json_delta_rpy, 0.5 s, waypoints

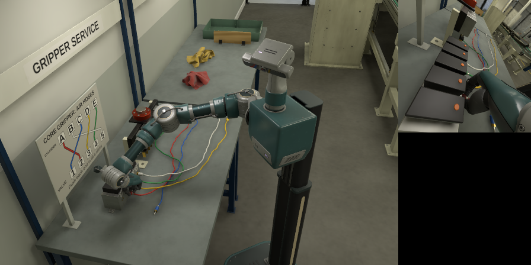R 587 -265 51, 7 -9 -99, -80 -61 0, 7, tips 12 38 123, 23 60 127, 5 61 126, -10 43 56, -22 41 51. Base. Camera 723 897 1164, -31 -75 -58, -91 41 -4

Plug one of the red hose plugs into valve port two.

{"arm": {"position": {"x": 2.1, "y": -0.3, "z": 0.5}, "rotation": {"roll": 1.1, "pitch": 0.6, "yaw": 0.9}, "grip": 0.00, "thumb": {"thumb_x": 6.2, "thumb_y": 25.5, "thumb_z": -12.1}, "index": {"index_x": -3.0, "index_y": -18.9, "index_z": -7.6}, "middle": {"middle_x": -0.1, "middle_y": -16.2, "middle_z": -7.4}, "ring": {"ring_x": -0.1, "ring_y": 0.3, "ring_z": -0.1}, "little": {"little_x": 0.4, "little_y": 0.0, "little_z": -0.1}}, "base": {"forward": 0.5, "left": -0.2, "turn_left": 0.0}}
